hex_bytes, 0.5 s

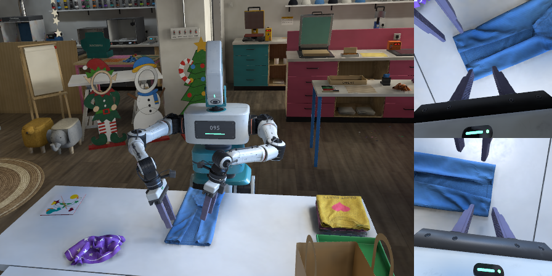R -187 873 1355, 29 95 -6, -16 -1 -99, 49. L -38 857 1377, -27 96 4, 40 7 91, 52. Base. Camera 1725, -1 35 94, 100 4 0

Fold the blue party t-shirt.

8097CB8228107EB807A3D7776528DC7E283B518A28800800800
